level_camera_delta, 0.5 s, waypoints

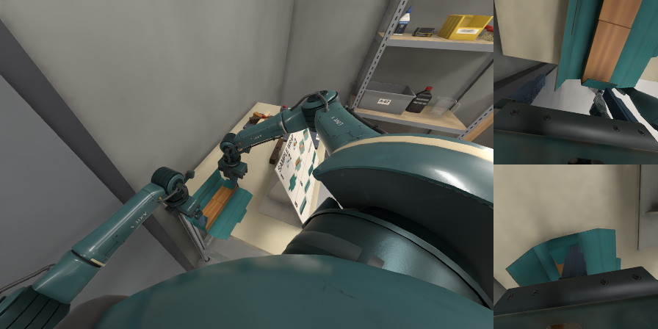R -54 556 461, 1 100 -1, 88 -2 -47, 0. L -208 538 297, 0 100 7, 89 4 -46, 110. Base. Head -42 44. Camera 605, 0 69 72, 100 0 0

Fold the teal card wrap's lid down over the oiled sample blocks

R485504509499500500501 L487520516493500504500 B500500500
